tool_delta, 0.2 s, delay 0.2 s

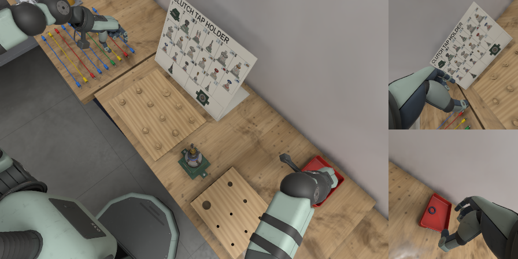R 328 690 117, 0 100 1, 94 -1 33, 33, tips 13 8 92, 13 70 93, 5 36 62, -8 34 55. L -263 564 527, 0 100 -1, -77 0 -64, 31, tips 13 -9 104, 13 -70 105, 6 -36 62, -8 -34 56. Base. Camera 847, -3 93 38, 100 3 0

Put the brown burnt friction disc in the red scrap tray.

done
